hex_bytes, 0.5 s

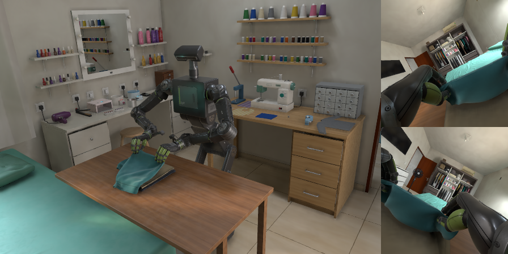R -366 757 1695, -22 70 -68, -41 -70 -58, 0, tips 21 37 124, 21 55 127, 1 50 127, -12 47 122, -28 49 110. L -227 759 1574, -58 69 -43, 42 70 57, 2, tips 17 -37 124, 20 -57 126, 1 -52 127, -13 -48 122, -28 -49 109. Base. Camera 1644, -2 34 94, 100 5 0

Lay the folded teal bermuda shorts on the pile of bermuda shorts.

81D66C7E07D77ED807FFF8008008008008008008008008008008008008008008007FF98F7E282C7FD819FFA800800800800800800800800800800800800800800800800800800
